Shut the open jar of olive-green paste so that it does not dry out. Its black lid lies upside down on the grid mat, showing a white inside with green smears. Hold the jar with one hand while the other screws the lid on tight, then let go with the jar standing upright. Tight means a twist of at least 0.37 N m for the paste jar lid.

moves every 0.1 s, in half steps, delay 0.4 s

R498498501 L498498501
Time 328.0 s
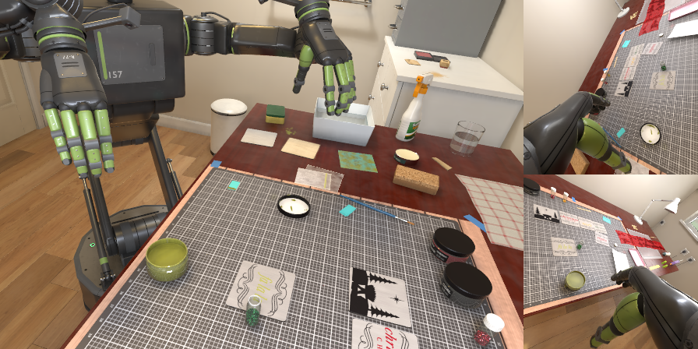C533 R447566364500600500550500414096t515488623i521606624m504606625r487607622l472604602e360538380 L534554411500600500449500586096t515512623i521394624m504394625r487393622l472396602e542545494

hold
Ri501500500r500489501l500498501
Ri502500500m501500500r500458494l502476507
Rm502500500r502437467l506446496
Rm502500500r503449447l507439468
Ri501500500r502476456l505461455
Rr501496479l501489465
Rl500501483
Rr500500498
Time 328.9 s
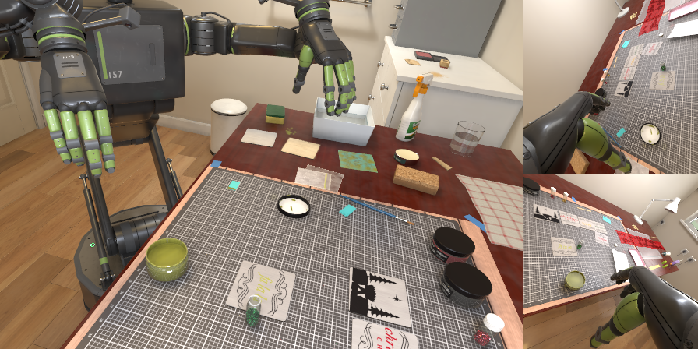C533 R447566364500600500550500414096t515488623i523605624m505606625r488563614l474578609e360538380 L534554411500600500449500586096t515512623i521394624m504394625r487393622l472396602e542545494

Rr500501496l501500497
Li501500500r500511501l500502501
Rr500500498 Li502500500m501500500r500542494l502524507
Rr500500499 Li502500500m502500500r502564467l506554496
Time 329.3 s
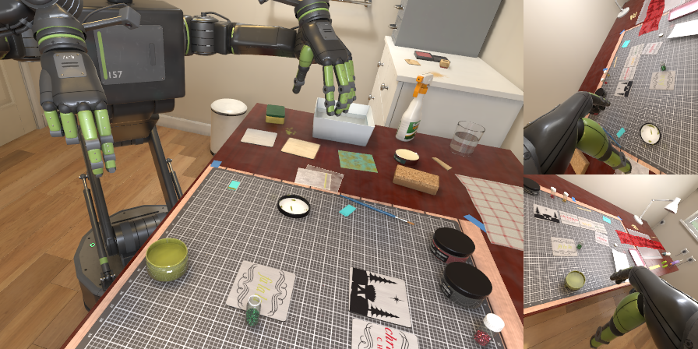C533 R447566364500600500550500414096t515488623i524605624m506606625r490539570l478539563e360538380 L534554411500600500449500586096t515512623i521394624m504394625r487393622l472396602e542545494

Lr503551448l507561468
Lr502524456l504538454
Lr501504479l502512463
Ll500500483
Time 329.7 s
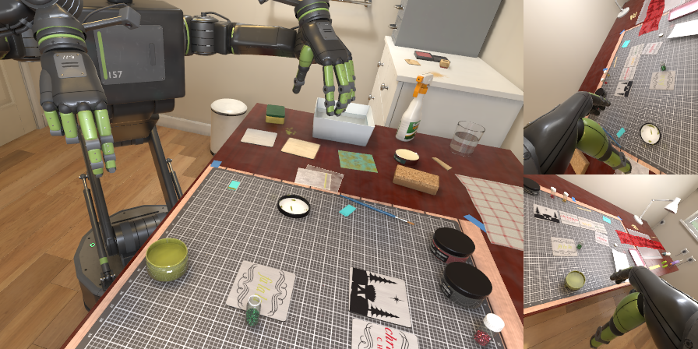C533 R447566364500600500550500414096t515488623i524605624m506606625r490540567l479539560e360538380 L534554411500600500449500586096t515512623i522395624m504394625r487409622l472402605e542545494

Lr500499495l501500494
R499492503 L499492503
R499478503e500482500 L499478503r500500498e500482500
R498462501e500466500 L498460501r500500499e499464498
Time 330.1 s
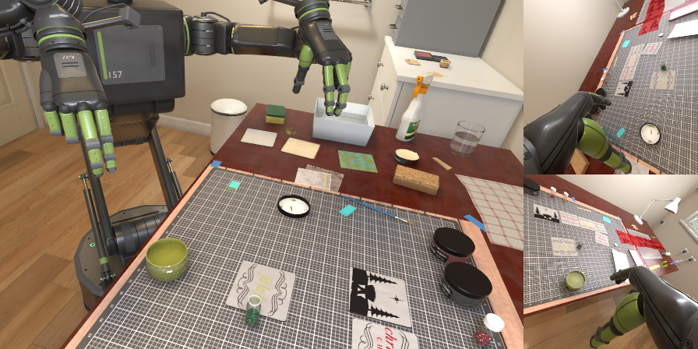C533 R447566364500600500550500414096t515488623i524605624m506606625r490540566l479539560e360538380 L534554411500600500449500586096t515512623i523394624m506394625r490460571l478461565e542545494

R498450501e500456500 L498450501e499456498
R498452501e502458499 L498452501e499458498
R499458503e500458500 L498458501e500460500
R499474503e499470498 L498474501e502470504
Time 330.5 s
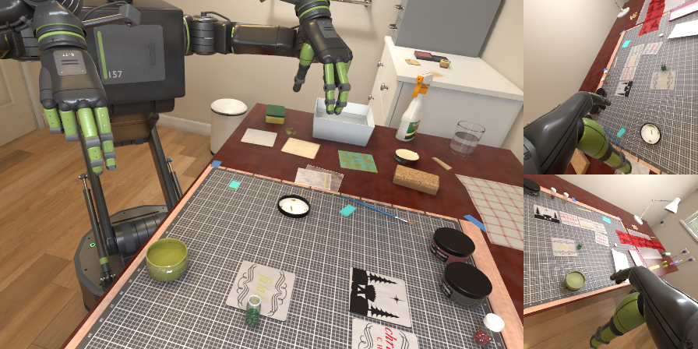C533 R447564364500600500550500414096t515488623i524605624m506606625r490540566l479539560e360536380 L534553411500600500449500586096t515512623i523394624m506394625r490460567l479461559e542544494

Re497488499
R498498501
hold
hold
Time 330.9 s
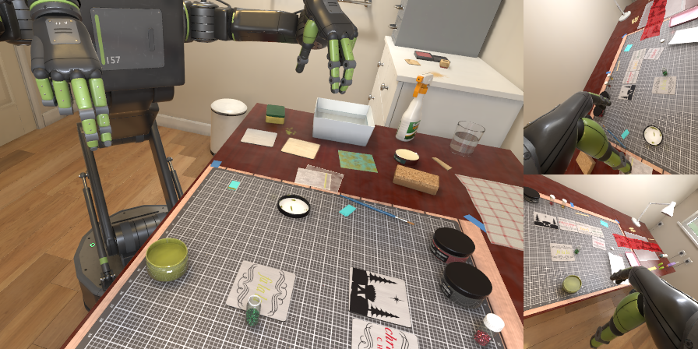C533 R447554364500600500550500414096t515488623i524605624m506606625r490540566l479539560e360527380 L534543411500600500449500586096t515512623i523394624m506394625r490460566l479461559e542534494

hold
R518508511500496500500t500503501i500497501m500499500l500500499 L500498500500498504500t500495501i501507501m500505500
R542520520500490500500t500507502i500495502m500496501r500500498l500500498 L503502497501494508500
R567530531500486500500t500501500i500499500m500498500r500500499l500500499 L506504493501492513500m500505500
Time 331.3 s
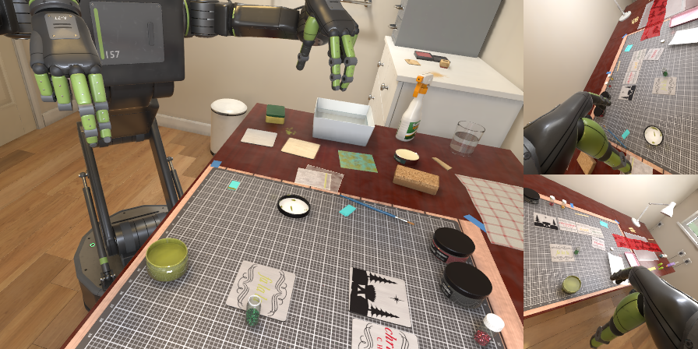C533 R447554364500600500550500414096t515488623i524605624m506606625r490540566l479539560e360525380 L534542411500600500449500586096t515512623i523394624m506394625r490460566l479461559e542533494

R583536537499484498500t500499500l500500501 L507506492501490517500t500497501i500501500m500501500
R587542542500482500500r500500501l500500501 L507506492501488517500t500492501i500503500m500503500r500500499
R588542544500480500500 L506506493502488519500t500499500i500501500m501500500
R587540542499480498500 L505504491502488519500t500496500i500502500m500502500
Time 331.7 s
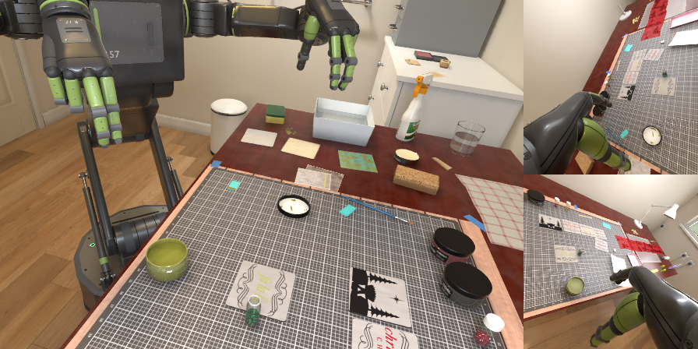C533 R451556366500600500553500415096t515490624i524603625m506605626r490540566l479539559e363526380 L534542410497600500448498585094t515508624i524400625m506398625r490460566l479461559e542533494

R587542542499480498500 L507504490501488517500t500502499i500498500
R586540540499482498500 L507504490501488517500
R586540540499482498500 L506504493501490517500m500501500
R587542542501482497500 L506506493501490517500
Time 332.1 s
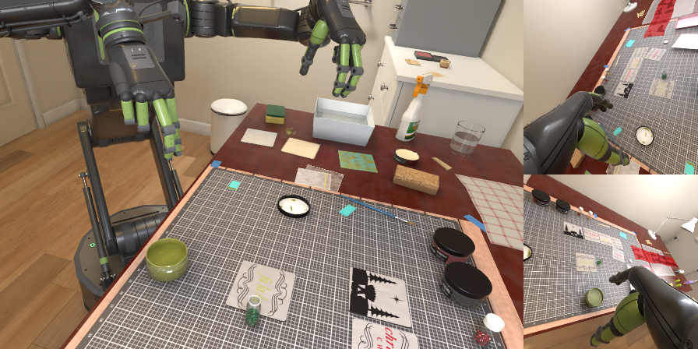C533 R470564375499600500564501423096t515489623i523600626m506604625r490540566l479539560e379529379 L535544408484599501442490581085t515502625i524404625m506400625r490460566l479461559e541534492

R587542542501482497500 L505506491503488516500
R587540542499480498500 L505506491504488518500
R586540540499480498500 L505506491502488519500
R586540540499480498500 L505506491501488517500
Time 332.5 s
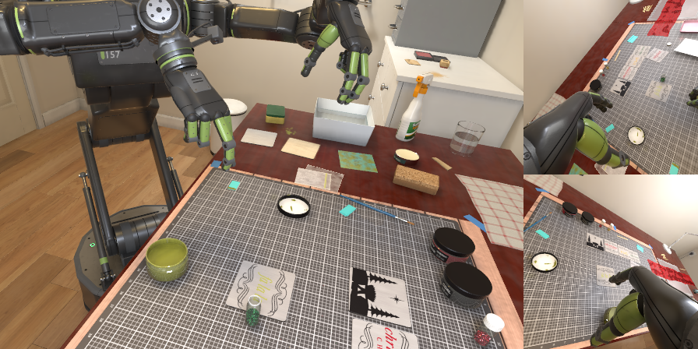C533 R489574384499600500574500433096t515489623i523600626m506604625r490540566l479539560e396533383 L537545406470596500437481575088t515504624i524401625m506401625r490460566l479461559e541535490

R586544540499482498500 L505504491501488517500
R583548537499482498500 L505504491501490517500
R575556534501482497500 L505506491501490517500
R556560527501486497500 L503506492503490516500
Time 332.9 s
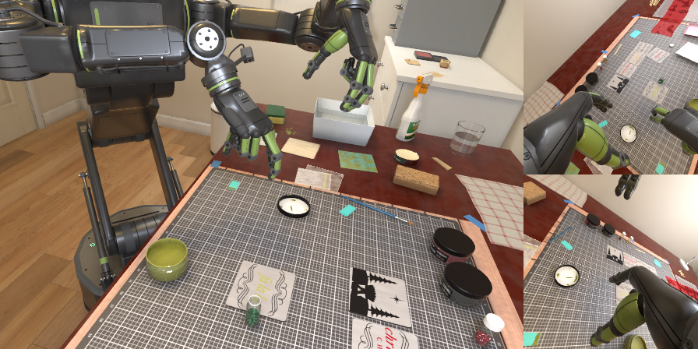C533 R508583393499600500583501444096t515489623i523600626m506604625r490540566l479539560e412538390 L538547404458591499434471569088t515504624i524401625m506402625r490460566l479461559e540536488

R536560517499490498500 L502504495501490513500
R521550508499492498500 L500502496501492508500
R511538506499494498500 L499500498501496506500
R504518505 L497498499
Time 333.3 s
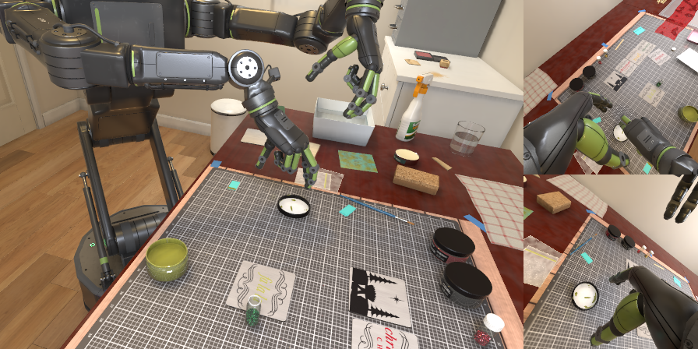C533 R526594401499600500590501457096t515489623i523600626m506604625r490540566l479539560e427544402 L540548402446584495433461564088t515504624i524401625m506402625r490460566l479461559e539537486

hold
L496498502500500500500
hold
hold
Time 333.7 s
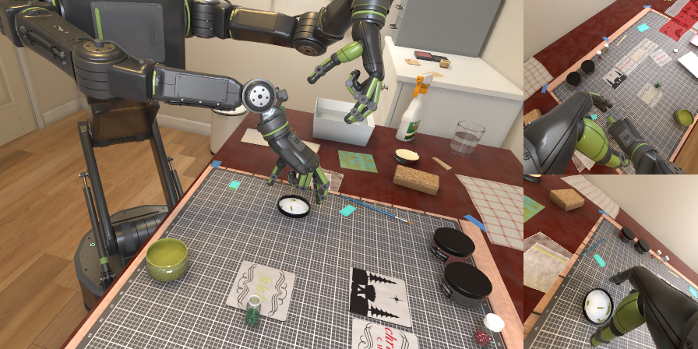C533 R533606404499600500593501463096t515489623i523600626m506604625r490540566l479539560e433550410 L540549401440580493433455560088t515504624i524401625m506402625r490460566l479461559e539537484

L498496501
hold
R494494501
hold
hold
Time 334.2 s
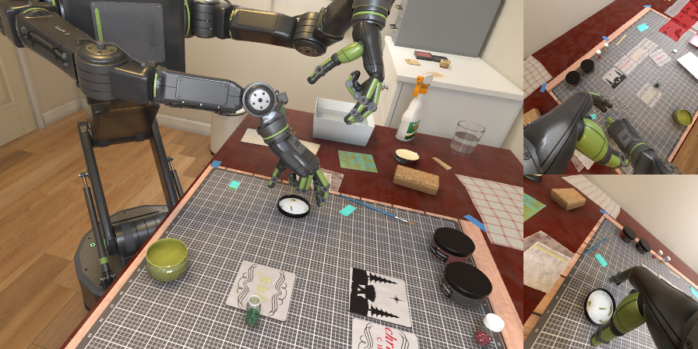C533 R533606404500600500593500463096t515489623i523600626m506604625r490540566l479539560e433551410 L540549401440579493434455560088t515504624i524401625m506402625r490460566l479461559e539538484

hold
R498500501t500505501i500503499m500499500
R498504501t500510502i500501499m500497500r500500499l500500499
R498508501t500504501i500503499m500499500r500501500l501500500
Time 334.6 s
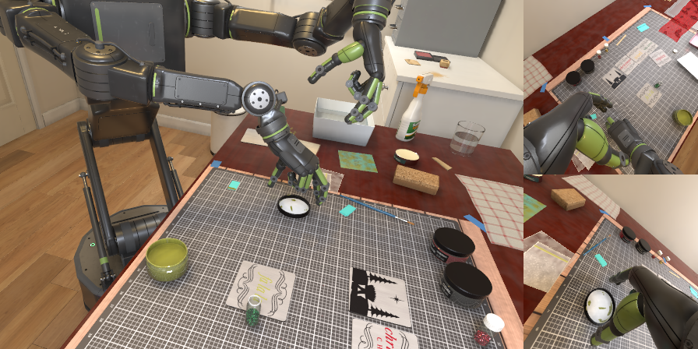C533 R532606404500600500593500463096t515489623i523600626m506604625r490540566l479539560e433551410 L540549400440579493434455560088t515504624i524401625m506402625r490460566l479461559e539537484

R499508498499500498500t500498500i500502499m500498500r500501500
R499508498r500500501l500500501
R499508498
R498508501
R498508501
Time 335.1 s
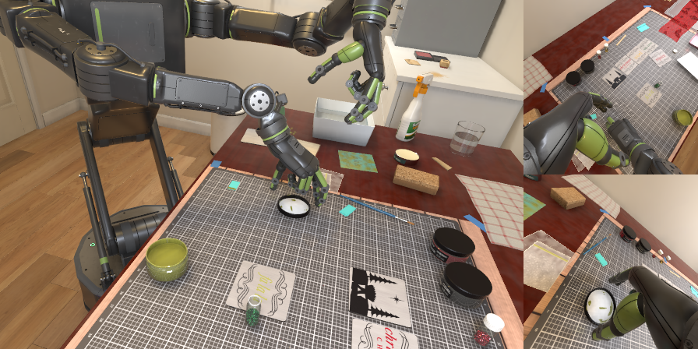C533 R533607404500600500593500463088t515496625i523598627m506602625r490540566l479539559e433551410 L540549400440579493434455560088t515504624i524401625m506402625r490460566l479461559e539537484

R499508498
R499508498
R499508498
R498508501
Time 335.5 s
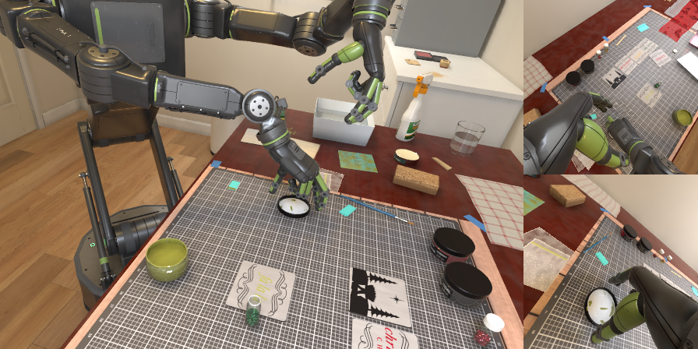C533 R533610403500600500593500463092t515492624i523597627m506601625r490540566l478539560e434552411 L540549400440579493434455560088t515504624i524401625m506402625r490460566l479461559e539537484

R496506502
R496504502
R496504502
R496504502
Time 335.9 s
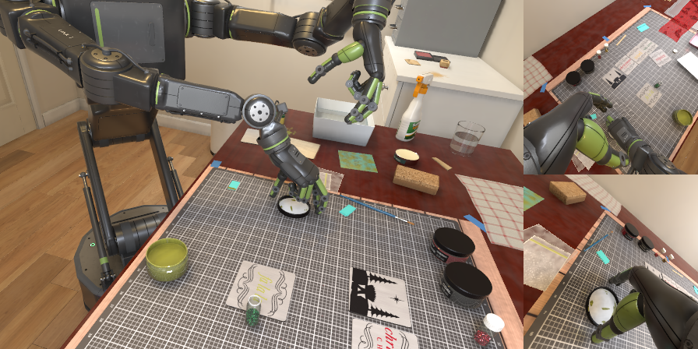C533 R534612403500600500593500463092t515492624i523597627m506601625r490540566l478539560e434554412 L540549400440579493434455560088t515504624i524401625m506402625r490460566l479461559e539537484

R496504502
R496504502
R496496502i501508497
Ri501509497
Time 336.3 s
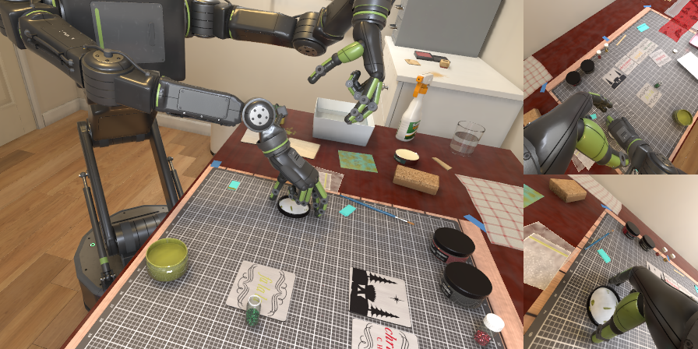C533 R534614403500600500593500463092t515492624i523597627m506601625r490540566l478539560e434555413 L540549400440579493434455560088t515504624i524401625m506402625r490460566l479461559e539537484

Ri501506497
Ri500502499
hold
hold
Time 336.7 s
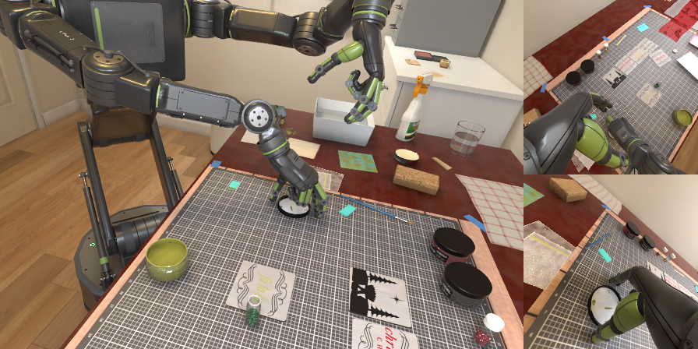C533 R534614403501600500593499463092t515492624i523597627m506601625r490540566l478539560e434555413 L540549401440580493434455560088t515504624i524401625m506402625r490460566l479461559e539537484

Rt500509500i501497499m500490500
Rt500512500i501495499m500488500
Rt500511500m500488500
Rt500510500i500493499m500488500
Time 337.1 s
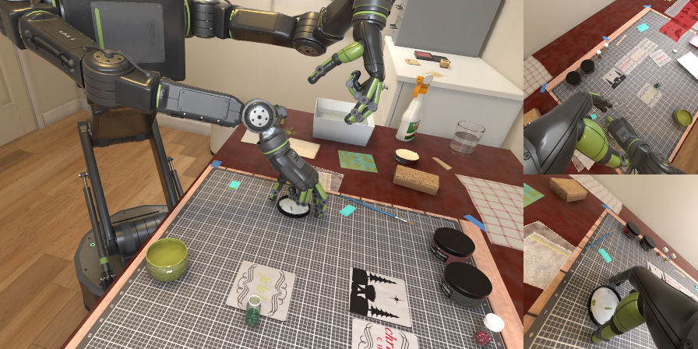C533 R534614403500600500593500463092t515492624i523598627m506601625r490540566l478539560e435555413 L540549400440579493434455560088t515504624i524401625m506402625r490460566l479461559e539537484

Ri500491499m500493500
Rt500499500i500490500m500501500
Rt500503500i500502500m500499500
Rt500511500i499500500m500496499r500500498l501500498
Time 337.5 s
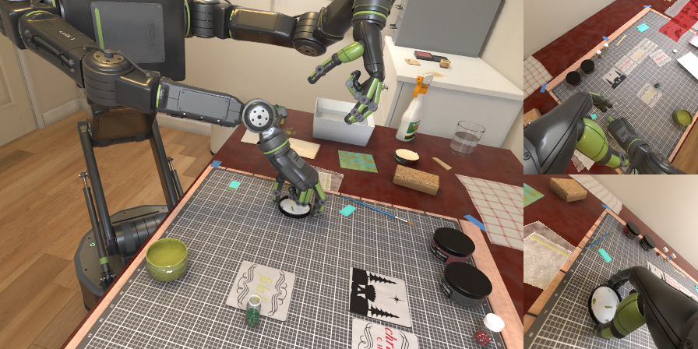C533 R534614403500600500593500463073t515503625i524593626m506590625r490540566l478539560e435555413 L540549400440579493434455560088t515504624i524401625m506402625r490460566l479461559e539537484

Rt501519500i499497500m500492499r500500497l501500497
Rt500519499i499493500m500491498
Rt500518499i499491500m500489499r500500497l501500497
Rr500500497
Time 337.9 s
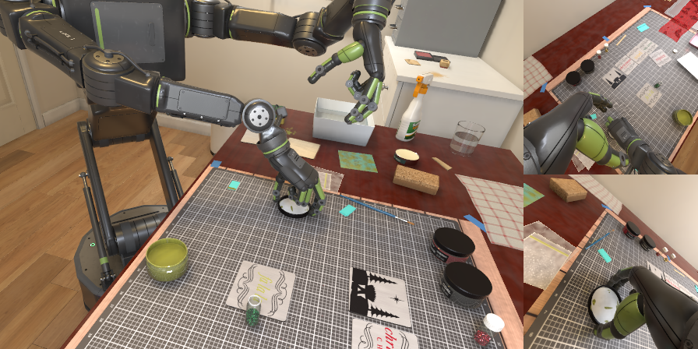C533 R534614403500600500593500463071t515502624i524587626m506589625r490540566l478539560e435555413 L540549400440579493434455560088t515504624i524401625m506402625r490460566l479461559e539537484

Rr500500497l500500498
Rr500500497l500500498
hold
R496488500503500497500r500501497l500501498 L493498499501498502500
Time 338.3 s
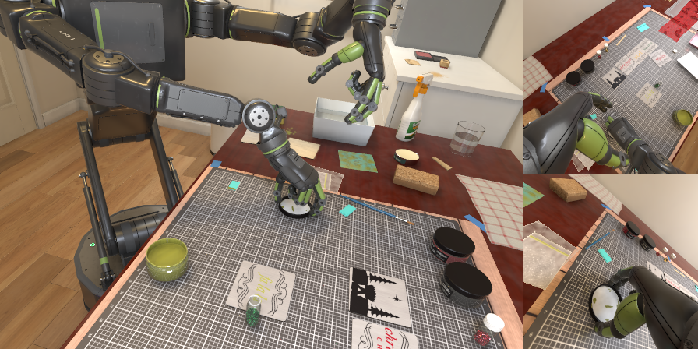C533 R534614403500600500593500463068t516505625i524589625m506589625r490540563l479539557e434555413 L540549400440579493434455560088t515504624i524401625m506402625r490460566l479461559e539537484

R496466500507502490500 L485502496501496506500
R489444494512504483500 L474508490501492513500
R474432486520506471500t500518499r499501498l500501498 L462512484503488521500
R455432474526508464500 L457514482503484525500
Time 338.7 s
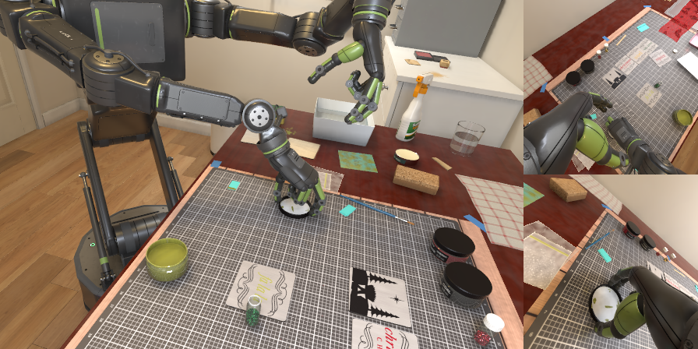C533 R534614403501600500593499463068t515505624i524588625m506588625r490540560l479539554e435555413 L540549400440579493434455559088t515504624i524401625m506402625r490460566l479461559e539537484

R441444467528508461500 L456516480503484525500
R433456464529506458500r500502499l500501499 L457516482503484525500
R431462463531506457500 L455516483503484525500
R432462465532508459500 L455516483503484525500
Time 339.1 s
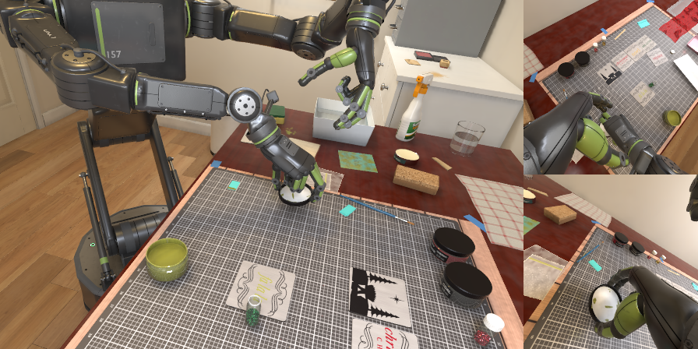C533 R531603401517598511591489459068t515505624i524588625m506588625r490541557l478541552e426553403 L534551398431572490436446554088t515504624i524401625m506402625r490460566l479461559e538540483

R432464465530508460500 L455516483503484525500
R433464464529506458500 L457514482503484525500
R433466464529506458500 L457516482503484525500
R434466466529508458500 L455516483503484525500
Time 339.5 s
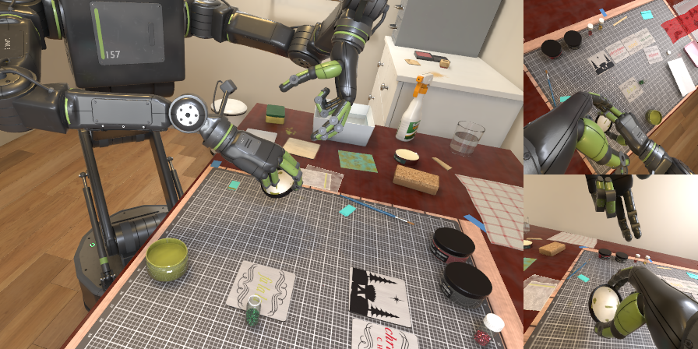C533 R519593394545584529583473450068t515505624i524588625m506588625r490543556l478542551e403559388 L525555393421558482441433545088t515504624i524401625m506402625r490460566l479461559e537545481

R438466469529506458500 L455516483503484525500
R438466469529506458500 L452516482503484525500
R435466463530510460500 L452518480504484524500e492524497
R438468469530508460500 L450516481504486523500
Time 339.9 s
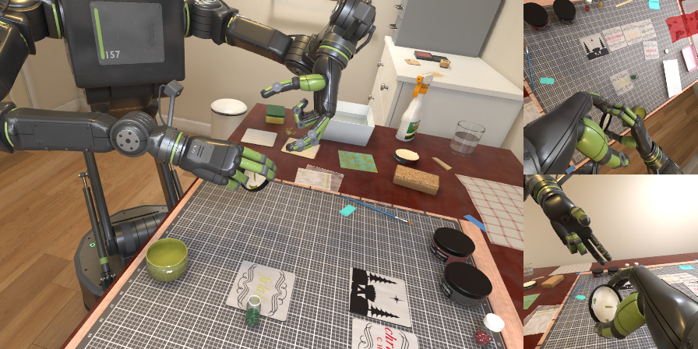C533 R506585387569559542570462439068t515505624i524588625m506588625r490543556l478542551e382568385 L516558389414543473450422537088t515504624i524401625m506402625r490460566l479461559e536551480

R439466473529506458500 L447512480501488517500
R442466474527506462500 L446510478501492513500
R450472477524506465500e475508507 L452510480501494508500
R460476481520504471500e485510507 L460508485501496506500
